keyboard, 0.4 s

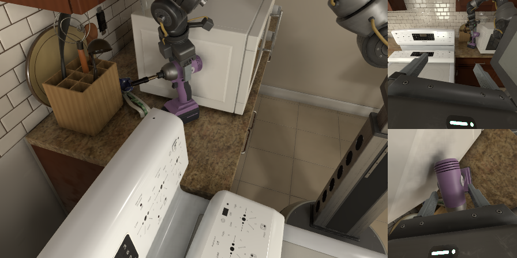R -26 425 699, 6 94 35, 55 26 -80, 72. L 654 259 193, -94 18 29, 32 23 92, 110. Camera 621, 2 69 72, 100 -3 0

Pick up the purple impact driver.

R> f4 w1
